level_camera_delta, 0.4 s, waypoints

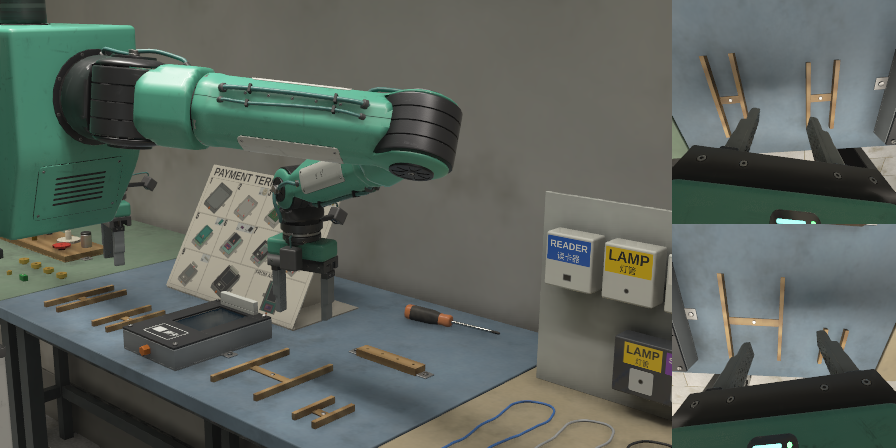R -56 503 1485, 1 100 1, 86 0 -51, 80. L -463 517 1866, -1 100 0, 52 0 -86, 60. Base. Camera 638, 0 23 97, 100 0 0

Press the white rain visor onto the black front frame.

R502510498499497500500 L500500501 B500500500
